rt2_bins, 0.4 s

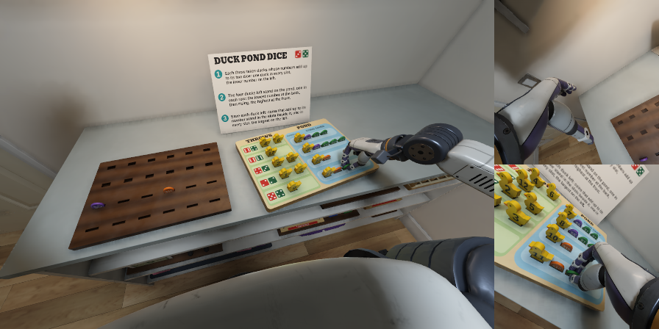R 381 -447 842, 2 0 -100, 100 8 2, 3, tips 15 37 125, 24 55 126, 7 56 125, -10 43 56, -22 42 51. L 607 381 1218, 0 0 -100, -100 0 0, 96, tips 15 12 123, 21 -106 124, 4 -106 125, -13 -107 122, -28 -104 102. Base. Head -15 51. Camera 123 -19 1286, 61 -16 -78, -25 -97 0

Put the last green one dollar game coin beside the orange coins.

0 128 128 149 128 128 128 144 128 113 127 128 143 127 128 142 128 128 127 131 128 128 131 128 128 128 128 128 128 0 128 128 128 128 128 128 128 128 128 128 128 128 128 128 128 128 128 128 128 128
